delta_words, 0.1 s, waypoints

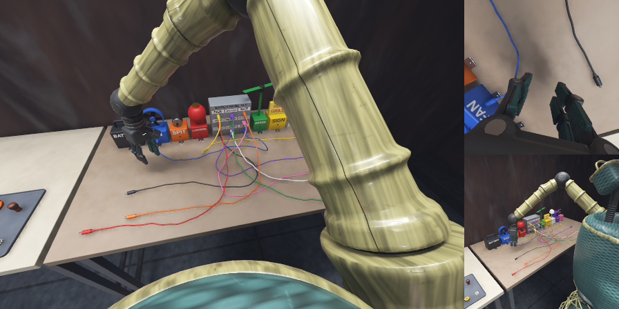R -333 511 524, -6 100 4, -55 1 -84, 46. Base. Head -13 44. Camera 590, 0 70 71, 100 0 0

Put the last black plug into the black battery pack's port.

R left 3 down 2 near 29 tipnear 1 ccw 13 B500500500 E500499
